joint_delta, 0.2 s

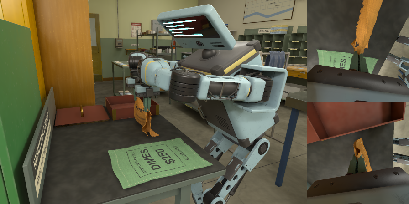R joints 130 58 -89 124 -81 94 -24, 421 -249 149, -1 0 -100, -100 0 1, 3. L joints 125 6 -85 97 96 -95 1, 426 -49 148, -1 0 -100, -100 0 1, 3. Torso joints 365. Base. Camera 734 831 468, -34 -89 -29, -93 36 1

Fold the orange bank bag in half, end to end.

R453474476439445463460502 L468496464444461532443502 T504 B500500500
